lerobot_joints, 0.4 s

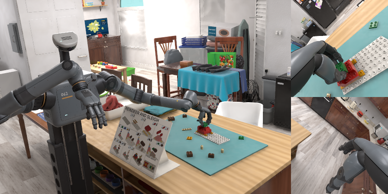R joints 75 67 -39 115 -108 97 -122, 495 -102 409, 0 0 -100, 100 0 0, 96, tips 17 -13 122, 29 106 123, 6 107 125, -18 107 121. L joints -17 54 19 86 22 -72 69, 354 744 86, -1 0 -100, -14 -99 0, 26, tips 17 -26 123, 25 -68 124, 6 -68 124, -13 -42 57. Torso joints 756. Base. Camera 1560 -650 862, -76 58 -30, 63 78 -8
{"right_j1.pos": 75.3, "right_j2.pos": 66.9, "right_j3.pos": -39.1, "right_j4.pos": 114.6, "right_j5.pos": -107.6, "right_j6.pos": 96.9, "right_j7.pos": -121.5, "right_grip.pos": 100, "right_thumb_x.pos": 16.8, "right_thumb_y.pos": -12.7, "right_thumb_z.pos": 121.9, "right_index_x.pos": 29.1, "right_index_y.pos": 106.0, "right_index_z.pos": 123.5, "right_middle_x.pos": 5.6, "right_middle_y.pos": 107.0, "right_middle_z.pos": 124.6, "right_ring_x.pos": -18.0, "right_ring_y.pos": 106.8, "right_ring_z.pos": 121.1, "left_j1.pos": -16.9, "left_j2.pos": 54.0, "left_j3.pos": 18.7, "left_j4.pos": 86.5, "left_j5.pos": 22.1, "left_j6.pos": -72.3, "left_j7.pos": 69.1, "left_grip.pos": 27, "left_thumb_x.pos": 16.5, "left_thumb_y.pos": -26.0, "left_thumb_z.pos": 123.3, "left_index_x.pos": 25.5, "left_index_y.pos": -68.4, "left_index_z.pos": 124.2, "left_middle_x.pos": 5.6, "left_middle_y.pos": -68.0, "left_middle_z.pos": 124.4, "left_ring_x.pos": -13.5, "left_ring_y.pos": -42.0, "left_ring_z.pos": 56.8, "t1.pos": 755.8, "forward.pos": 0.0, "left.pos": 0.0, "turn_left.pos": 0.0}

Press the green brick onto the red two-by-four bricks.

{"right_j1.pos": 75.3, "right_j2.pos": 66.9, "right_j3.pos": -39.1, "right_j4.pos": 114.6, "right_j5.pos": -107.6, "right_j6.pos": 96.9, "right_j7.pos": -121.5, "right_grip.pos": 100, "right_thumb_x.pos": 16.8, "right_thumb_y.pos": -12.7, "right_thumb_z.pos": 121.9, "right_index_x.pos": 29.1, "right_index_y.pos": 105.9, "right_index_z.pos": 123.5, "right_middle_x.pos": 5.6, "right_middle_y.pos": 107.0, "right_middle_z.pos": 124.6, "right_ring_x.pos": -18.0, "right_ring_y.pos": 106.8, "right_ring_z.pos": 121.1, "left_j1.pos": -16.8, "left_j2.pos": 53.7, "left_j3.pos": 18.3, "left_j4.pos": 86.1, "left_j5.pos": 21.8, "left_j6.pos": -71.9, "left_j7.pos": 69.3, "left_grip.pos": 11, "left_thumb_x.pos": 19.8, "left_thumb_y.pos": -53.1, "left_thumb_z.pos": 113.6, "left_index_x.pos": 24.5, "left_index_y.pos": -54.0, "left_index_z.pos": 120.4, "left_middle_x.pos": 5.6, "left_middle_y.pos": -53.4, "left_middle_z.pos": 118.6, "left_ring_x.pos": -13.2, "left_ring_y.pos": -41.3, "left_ring_z.pos": 57.2, "t1.pos": 755.8, "forward.pos": 0.0, "left.pos": 0.0, "turn_left.pos": 0.0}
